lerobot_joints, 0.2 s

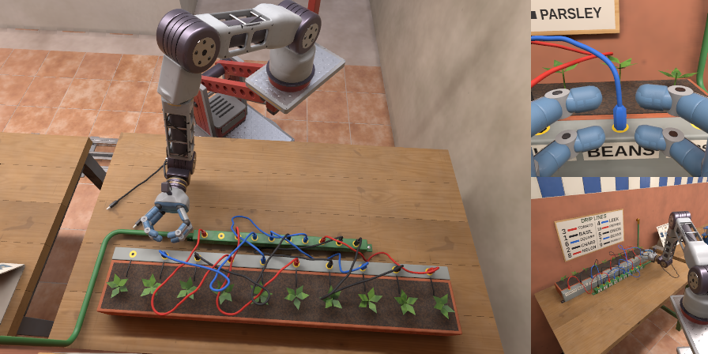R joints 89 62 106 -39 -80 98, 436 -706 115, 64 -77 0, -77 -64 0, 24, tips 18 -20 131, 18 20 130, -18 20 130, -18 -20 131. Torso joints 450. Base. Camera 810 -717 939, -33 36 -87, 72 69 1
{"j1.pos": 88.7, "j2.pos": 61.7, "j3.pos": 105.7, "j4.pos": -39.2, "j5.pos": -80.1, "j6.pos": 98.1, "grip.pos": 19, "thumb_x.pos": 18.1, "thumb_y.pos": -20.0, "thumb_z.pos": 130.6, "index_x.pos": 18.4, "index_y.pos": 19.9, "index_z.pos": 130.3, "middle_x.pos": -18.4, "middle_y.pos": 19.7, "middle_z.pos": 130.4, "ring_x.pos": -18.4, "ring_y.pos": -20.0, "ring_z.pos": 130.5, "t1.pos": 449.7, "forward.pos": 0.0, "left.pos": 0.0, "turn_left.pos": 0.0}

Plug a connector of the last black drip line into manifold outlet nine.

{"j1.pos": 92.7, "j2.pos": 58.7, "j3.pos": 113.4, "j4.pos": -42.9, "j5.pos": -84.1, "j6.pos": 95.6, "grip.pos": 31, "thumb_x.pos": 18.1, "thumb_y.pos": -28.0, "thumb_z.pos": 131.6, "index_x.pos": 18.4, "index_y.pos": 27.9, "index_z.pos": 130.3, "middle_x.pos": -18.4, "middle_y.pos": 27.7, "middle_z.pos": 130.4, "ring_x.pos": -18.4, "ring_y.pos": -28.0, "ring_z.pos": 130.5, "t1.pos": 449.7, "forward.pos": 0.0, "left.pos": 0.0, "turn_left.pos": 0.0}
